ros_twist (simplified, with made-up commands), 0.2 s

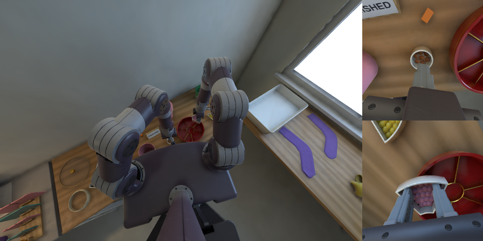R 390 -236 95, 1 0 -100, -98 19 -1, 37. L 283 1 83, 0 0 -100, 0 -100 0, 0. Base. Camera 3 -15 911, 43 -10 -90, -23 -97 0

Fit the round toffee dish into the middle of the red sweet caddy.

right_twist: {linear: {x: -0.174, y: -0.019, z: -0.006}, angular: {x: 0.02, y: 0.01, z: 0.89}}
right_gripper: {position: 0.041}
left_twist: {linear: {x: 0.000, y: 0.000, z: 0.000}, angular: {x: 0.00, y: 0.00, z: 0.00}}
left_gripper: {position: 0.000}
cmd_vel: {linear: {x: 0.000, y: 0.000}, angular: {z: 0.00}}
